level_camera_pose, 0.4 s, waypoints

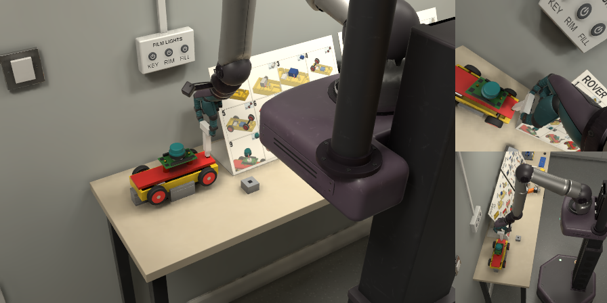R -59 720 1146, 0 100 0, -50 0 87, 29, tips 15 15 124, 16 73 125, 6 45 63, -10 42 56, -22 41 51. Base. Camera 884, 0 57 82, 100 1 0
R485680536500600500450500587029t500500500i500500500m500500500r500500500l500500500 B500500500

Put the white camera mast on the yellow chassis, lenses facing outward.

R485682536500600500450500587014t501516498i502485497m500499500l501500501
